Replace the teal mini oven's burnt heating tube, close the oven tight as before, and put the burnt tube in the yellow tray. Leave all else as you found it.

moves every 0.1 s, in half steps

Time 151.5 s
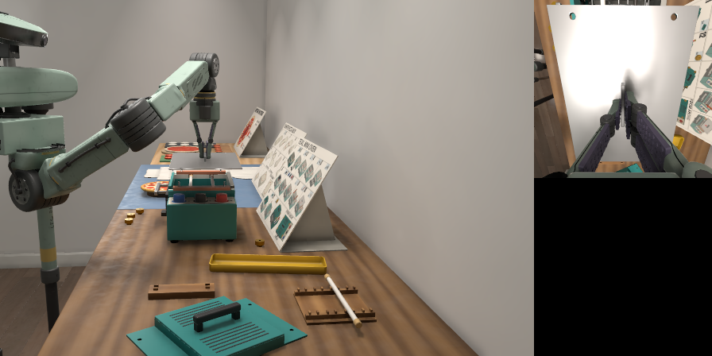C511 R460556614501600501599499514005e433529537

R488478387
R481482385
R478490386
R474496387
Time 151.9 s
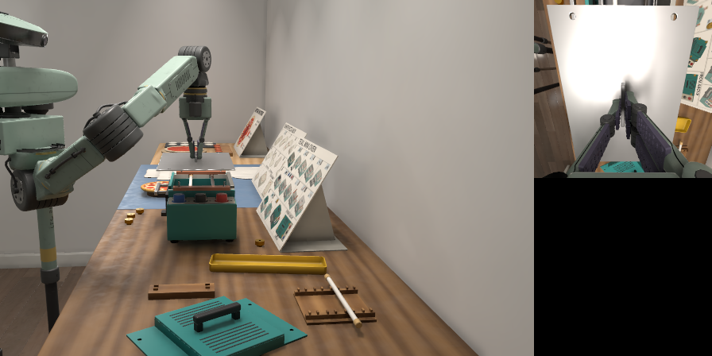C511 R456553591501600500599499514005e424532519

R470506387e438524415
R464514390500498500500e421518415
R461526397e400502419
R456540402e382494424
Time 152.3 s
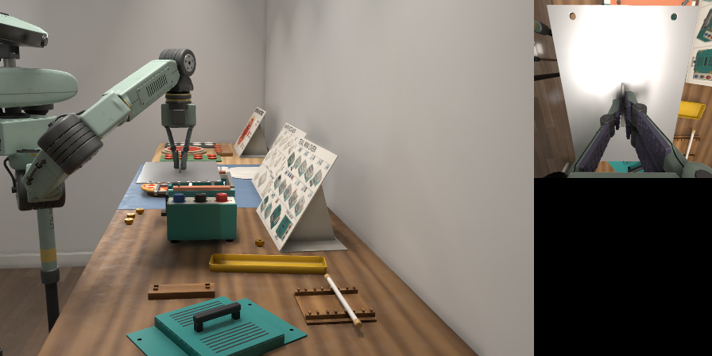C511 R449557569501600501599499515005e408536502

R456558414e398514433
R456572428e408528442
R461588448e420530454
R463598459e433540460
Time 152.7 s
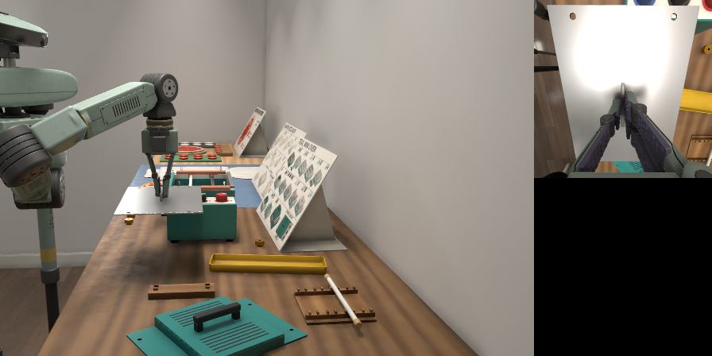C511 R440573555501600500599499515005e388540489

R469604473e443534471
R475608484e448524480
R482612491e463526484
R487608496
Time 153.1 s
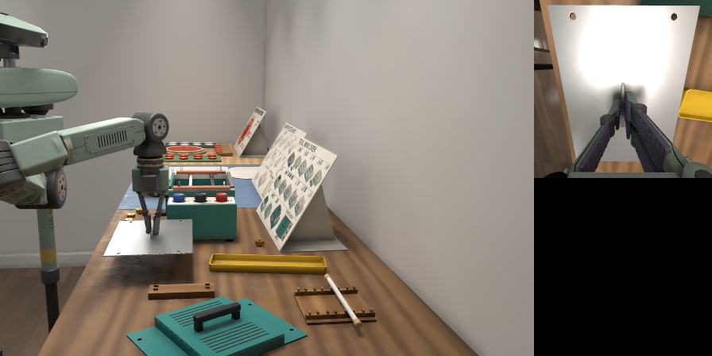C511 R436596552500600500599499515005e378547484

R492598499
R496578501
R498552500
R500534500
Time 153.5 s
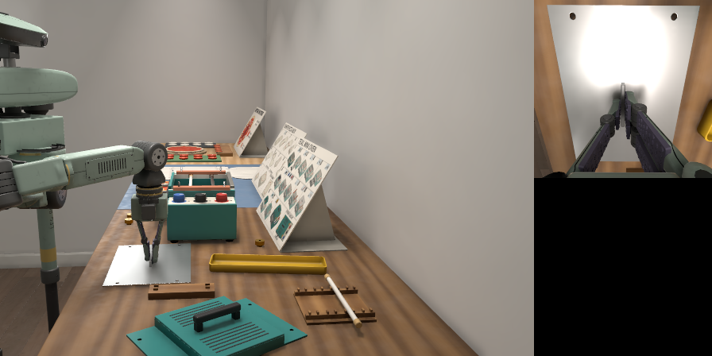C511 R435611552500600500599499515005e377555482

R500514500
hold
hold
R500508500
R500510500
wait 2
R502500500
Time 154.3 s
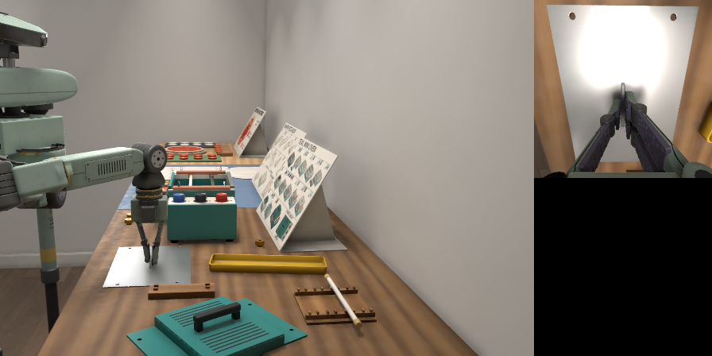C511 R435612552501600500599499515005e377555482

hold
hold
hold
R500498500
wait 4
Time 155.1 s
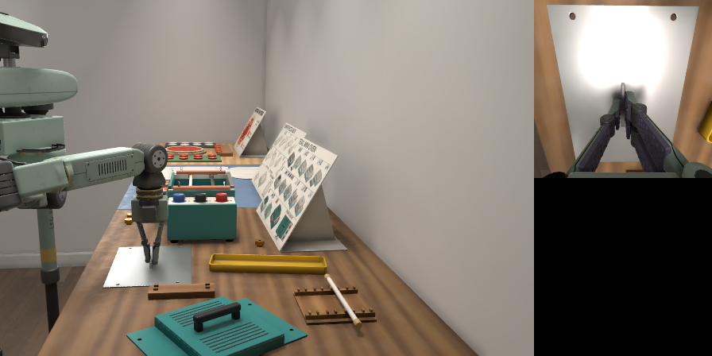C511 R435612552501600500599499515005e377555482

R500500500500500500518
hold
hold
hold
